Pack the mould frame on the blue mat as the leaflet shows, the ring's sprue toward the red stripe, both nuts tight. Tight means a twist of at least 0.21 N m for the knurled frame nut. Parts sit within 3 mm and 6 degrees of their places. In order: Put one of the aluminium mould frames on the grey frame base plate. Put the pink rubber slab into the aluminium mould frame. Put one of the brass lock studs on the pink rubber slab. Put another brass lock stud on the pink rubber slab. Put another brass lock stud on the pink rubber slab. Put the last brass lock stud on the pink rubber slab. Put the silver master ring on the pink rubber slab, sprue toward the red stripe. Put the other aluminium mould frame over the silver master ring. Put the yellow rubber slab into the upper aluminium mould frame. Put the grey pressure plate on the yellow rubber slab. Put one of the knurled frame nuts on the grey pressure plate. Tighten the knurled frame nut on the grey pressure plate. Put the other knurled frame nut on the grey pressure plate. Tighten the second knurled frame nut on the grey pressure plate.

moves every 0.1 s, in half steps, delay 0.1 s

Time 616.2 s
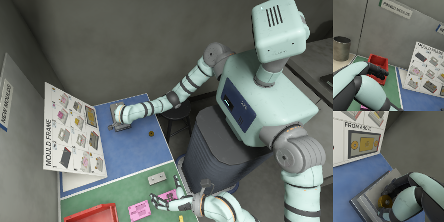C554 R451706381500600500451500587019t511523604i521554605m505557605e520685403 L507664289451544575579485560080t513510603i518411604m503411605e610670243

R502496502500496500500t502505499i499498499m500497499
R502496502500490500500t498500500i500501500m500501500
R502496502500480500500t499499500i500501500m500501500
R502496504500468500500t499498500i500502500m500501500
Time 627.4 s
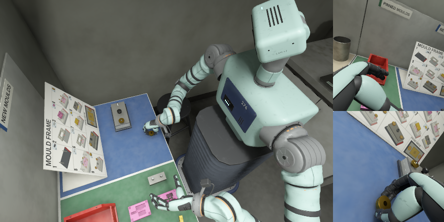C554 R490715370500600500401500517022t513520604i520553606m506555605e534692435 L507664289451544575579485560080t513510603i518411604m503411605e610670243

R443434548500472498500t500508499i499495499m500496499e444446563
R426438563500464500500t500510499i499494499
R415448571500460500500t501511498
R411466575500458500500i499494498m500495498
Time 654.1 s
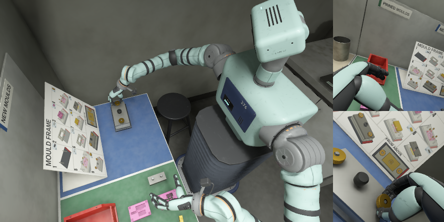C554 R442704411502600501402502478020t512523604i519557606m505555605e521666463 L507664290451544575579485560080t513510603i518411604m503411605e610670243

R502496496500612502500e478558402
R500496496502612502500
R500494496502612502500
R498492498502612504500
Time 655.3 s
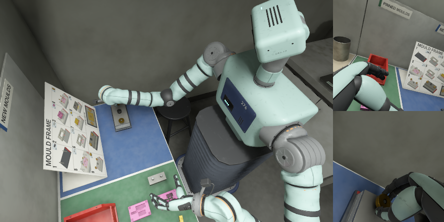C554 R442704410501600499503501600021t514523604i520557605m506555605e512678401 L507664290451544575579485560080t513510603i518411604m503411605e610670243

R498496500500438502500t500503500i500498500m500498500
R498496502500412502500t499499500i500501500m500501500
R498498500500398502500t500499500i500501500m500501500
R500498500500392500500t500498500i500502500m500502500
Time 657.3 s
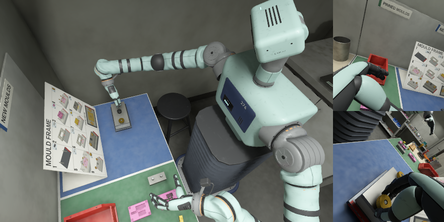C554 R442704410500600499551500414024t514520605i520557606m505557606e499656440 L507664290451544575579485560080t513510603i518411604m503411605e610670243

R504498500502546500500t500507498i499497499m500498498
R504498502500584500500t501513497i499496499m500498498
R504498502500602500500t503514496i499496499m500496498
R504498500500610500500t504513497e572542573
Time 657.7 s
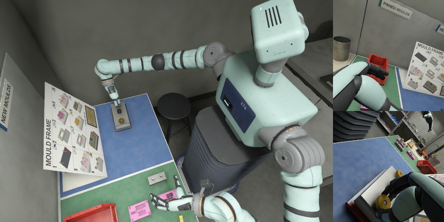C554 R442705410500600500531501405021t511521605i520555605m505555605e503659446 L507664290451544575579485560080t513510603i518411604m503411605e610670243

R504496498500612500500i499495498m500495498
R504496498500612502500t505512497
R504496498500610502500e552520537
R504496498498610502500
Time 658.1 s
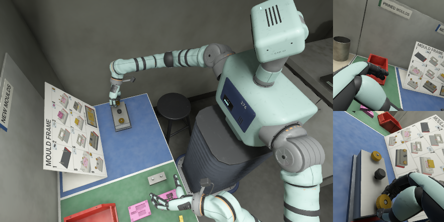C554 R442705410501600502450502413020t511522604i520555605m505555605e517665461 L507664290451544575579485560080t513510603i518411604m503411605e610670243

R504496496498612502500e522530493
R504496496500610502500
R502496496500612502500
R502496494500612504500e487552419
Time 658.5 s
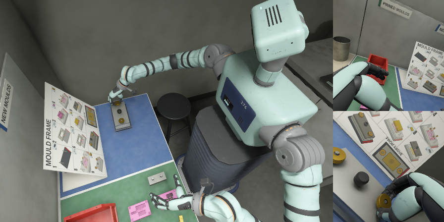C554 R442705411502600501402502478020t512522604i520556605m505555605e522671460 L507664290451544575579485560080t513510603i518411604m503411605e610670243

R502494496500612504500
R500494496500612502500t505511498i499493499
R498494496502612500500
R500494496502612500500
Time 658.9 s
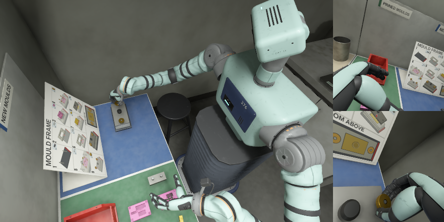C554 R442705411501600499419501559021t512522604i520556605m505555605e519682439 L507664290451544575579485560080t513510603i518411604m503411605e610670243

R500494496502610502500t506514497i499495499
R500494496504596502500
R500496496504570500500t504510498i499496499m500497499
R500496498502514500500t501503500i500498500m500498500e496492470
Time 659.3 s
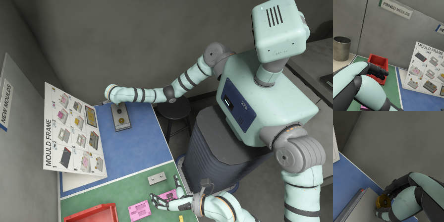C554 R442705411500600499485501599021t512522605i520556606m505555605e514682408 L507664289451544575579485560080t513510603i518411604m503411605e610670243

R500496500502454502500t500498500i500499500m500499500
R498496500500418502500t499497500i500500499m500500499
R500496500500398500500t500497499i500501499m500501499e526520632
R502498500500390500500t500497499i500502499m500502499
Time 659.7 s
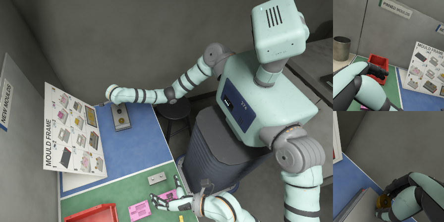C554 R442704410500600500464500593024t512520605i520557606m505556605e517685413 L507664289451544575579485560080t513510603i518411604m503411605e610670243

R504498498498390500500t500495500i500505500m500505500
R502498498498390500500i500505500m500506500
R502498500498388500500t501498500m500504500
R502496502498388500500m500501500
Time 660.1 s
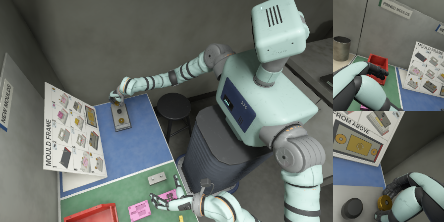C554 R442705410501600501407500536033t512516605i520561605m505561605e521681444 L507664289451544575579485560080t513510603i518411604m503411605e610670243

R502494502498390500500
R500494502496390500500
R500494502496392500500
R500494502498392500500e470474496
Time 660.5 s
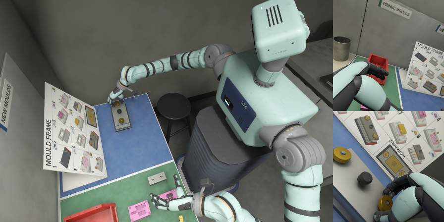C554 R442705410501600502412502453034t513516604i520563605m505562605e522670462 L507664290451544575579485560080t513510603i518411604m503411605e610670243

R498494502498390500500
R498494500498390500500
R500494500498390500500t500503500i500498500m500498500
R502496498498390500500t500505500i500495500m500496500
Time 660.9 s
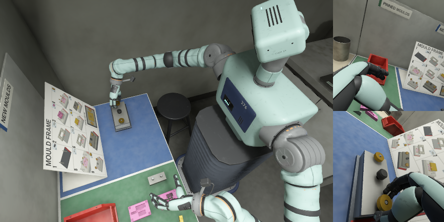C554 R442705410500600501475501403034t513516604i520563605m505562605e513664457 L507664290451544575579485560080t513510603i518411604m503411605e610670243

R502494498500394500500
R502494498500406500500t500504500i500495500m500496500
R504494498500430500500t500499500i500495500m500496500
R504496498502488500500m500496500
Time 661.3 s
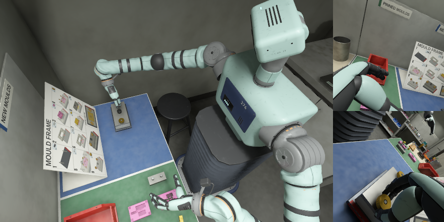C554 R442705410500600499551499414026t513520604i520558605m505558605e498655440 L507664290451544575579485560080t513510603i518411604m503411605e610670243

R504496500504546500500i500501500m500496500
R504498504502584500500i500501500m500496500
R504498504500602500500m500496500
R502498502500610500500t500503500i500499500m500499500e571542575
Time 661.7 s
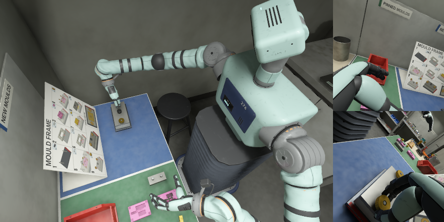C554 R442705410500600501531501405025t513518604i520557605m505554605e503658447 L507664289451544575579485560080t513510603i518411604m503411605e610670243

R500498500500612502500t500507499i500496499m500497498
R500498500500612502500t501511498i499495499m500495498
R502496502498610502500t501511498i499495499m500494498e550516537
R502496500498610502500i499495499m499493498
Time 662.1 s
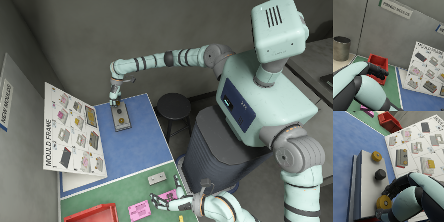C554 R442705410501600502450502413022t513520604i520555605m506556605e517664461 L507664289451544575579485560080t513510603i518411604m503411605e610670243

R502498500498612502500m499492497
R502496500500612502500e508540470
R502496500500612502500
R502496500500612504500
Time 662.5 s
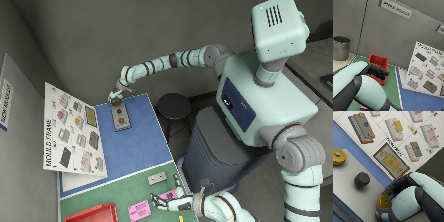C554 R442705410502600501402502479021t513522604i520555605m505556606e521670461 L507664290451544575579485560080t513510603i518411604m503411605e610670243

R502496500502612502500
R502496500502610502500
R502494500502612502500
R502494500502612502500
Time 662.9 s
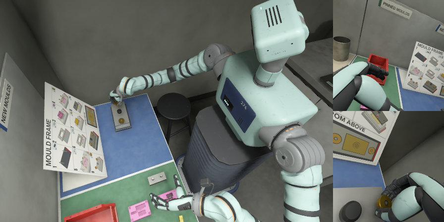C554 R442705410501600499419501558021t514522604i520555605m505556606e518681441 L507664290451544575579485560080t513510603i518411604m503411605e610670243

R502494500502610502500e480500334
R504494498502596500500
R506496496504576498500
R506496496504544500500e486472439
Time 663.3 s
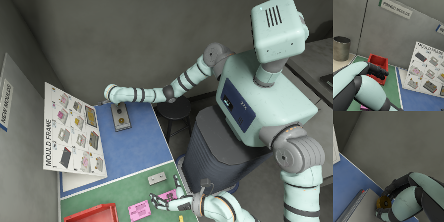C554 R441705411500600498485502599021t513521605i520554605m505555605e514682408 L507664289451544575579485560080t513510603i518411604m503411605e610670243

hold
Rt499509498
hold
R502496500
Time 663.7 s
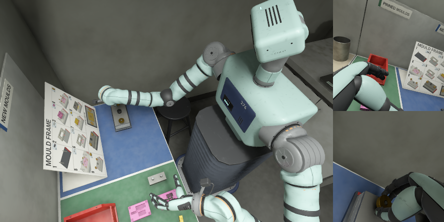C554 R442705410500600500504500600021t514522604i520555605m505556606e512678401 L507664290451544575579485560080t513510603i518411604m503411605e610670243

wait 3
R502496500
Rt498509498
hold
hold
R502496500500496500500t498508498m500493498
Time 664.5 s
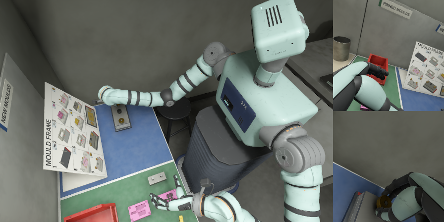C554 R442705410500600500504500600021t513522604i520555605m505556606e512678401 L507664289451544575579485560080t513510603i518411604m503411605e610670243

R504496500500470500500t499504499i500498499m500497499
R504496498498440500500t501500500i500501500m500501500
R502496500498414500500t500499500e528534602
R502496500500398500500t500498500i500501500m500501500
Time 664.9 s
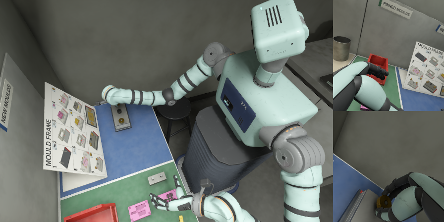C554 R442705410500600500481500598022t514521605i520556605m505557606e515682407 L507664289451544575579485560080t513510603i518411604m503411605e610670243

R504498500500392500500t499497500i500502500m500502500e521500650
R504500500498390500500t499497500i500503500m500503500
R502500500498390498500t499496500i500506500m500506499
R502496502498390498500i500505500m500504499
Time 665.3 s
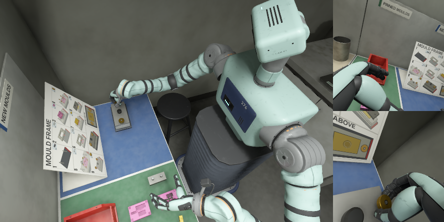C554 R442705410500600501416500554028t514518605i520558605m505559606e520683438 L507664290451544575579485560080t513510603i518411604m503411605e610670243

R502494502496390500500i500503500
R500494502496390500500
R498494504496390500500m501500500
R498494504496392500500e485462521
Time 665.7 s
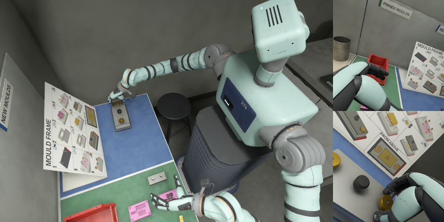C554 R442705410501600502404501473034t513516605i520563605m505563605e523672460 L507664290451544575579485560080t513510603i518411604m503411605e610670243

R498492504496392500500
R498492502498392500500
R498494500498392500500
R498494500498390500500t500503500i500497500m500497500
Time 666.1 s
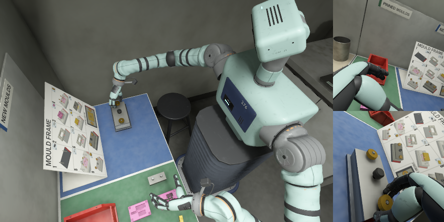C554 R442705410501600502455502410035t513516605i520563605m506563605e517665460 L507664290451544575579485560080t513510603i518411604m503411605e610670244

R500494500498390500500t500505500i500495500m500495500
R502494498498394500500t500505500i500495500
R502492498500406502500t500505500i500495500m500495500
R502492500502430502500t499500500i500495500m500495500
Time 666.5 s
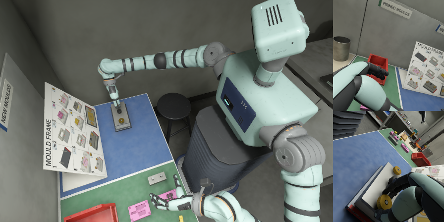C554 R442705410500600499536499407027t513519605i520559605m506559605e502657445 L507664290451544575579485560080t513510603i518411604m503411605e610670244

R502494500502488500500i500495500m500495500
R502496500502546498500i500499500m500498500
R504498502502584500500t501506499i499498499
R504498502502604500500t502511498i499497499m499498499e569548583
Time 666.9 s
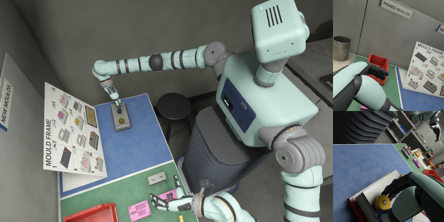C554 R442705410500600500548500412024t512518605i520555606m506555605e499655442 L507664289451544575579485560080t513510603i518411604m503411605e610670244

R502498502500612500500t503515497i499496499m499496498
R500498500498612502500t502512497
R500496500498610502500i499494499m500494498
R500496500500612502500e548516539
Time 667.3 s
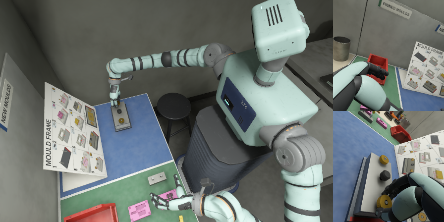C554 R442705410500600501470502405021t513522604i520555605m505556605e514663459 L507664290451544575579485560080t513510603i518411604m503411605e610670243

R502496500500612502500m500493498
R502496500498610502500e520528495
R502496500498610502500
R502496500500612502500
